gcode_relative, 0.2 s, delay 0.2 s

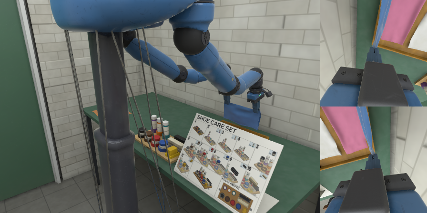R 732 -102 188, 23 0 -97, 97 0 23, 2. L 733 101 188, 23 0 -97, -97 0 -23, 2. Base. Camera -479 -771 680, 57 75 -33, 79 -62 -3

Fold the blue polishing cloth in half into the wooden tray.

T1 G91 G1 X0.0 Y-3.2 Z-17.0 A0.0 B-0.2 C0.0 S0.0
T2 G91 G1 X1.2 Y-3.0 Z-16.6 A-0.4 B-0.9 C-0.5 S0.0
